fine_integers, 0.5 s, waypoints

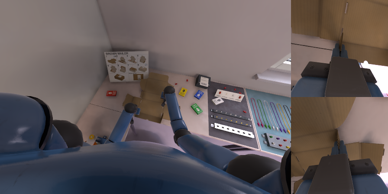R 570 -94 58, 23 -3 -97, -10 -99 0, 6. L 411 147 55, 30 -3 -95, -10 -99 0, 6. Base. Camera 96 11 872, 50 8 -86, 17 -99 0
57031,-9446,5800,31021,-1576,3695,636,41064,14728,5538,30853,-1586,4790,636,0,0,0

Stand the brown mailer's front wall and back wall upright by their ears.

55550,-9290,6052,30211,-1560,7625,0,43129,14483,5684,31412,-1528,-845,0,-3,-5,2
